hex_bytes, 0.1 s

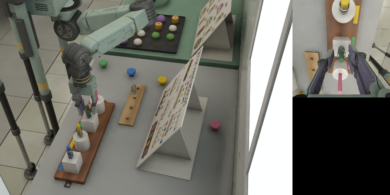R -239 960 949, 0 100 0, -98 0 17, 34. Base. Camera 1081, -2 69 72, 100 2 0

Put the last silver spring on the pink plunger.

7E77F26FE800800800B74800800800
